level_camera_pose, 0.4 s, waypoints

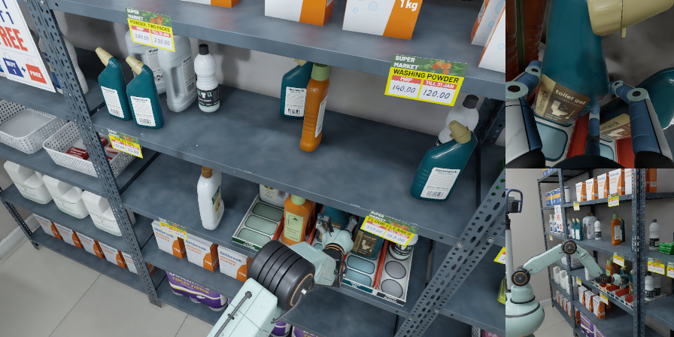R 296 960 746, 37 27 89, 92 -1 -39, 73, tips 0 -78 146, 19 20 147, -18 21 147. Base. Camera 1071, 0 69 72, 100 0 0
R574740436537527589592499461073t500500500i500500500m500500500 B500500500

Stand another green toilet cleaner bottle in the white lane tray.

R574739436537527589592500461103t500482494i518506500m483504499
